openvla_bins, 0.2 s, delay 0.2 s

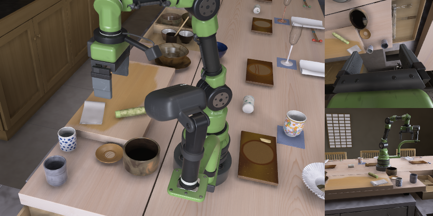R -113 -62 768, -6 82 58, -25 55 -80, 94. Camera 1683, 6 -81 -58

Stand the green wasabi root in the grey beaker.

127 128 141 130 140 136 163
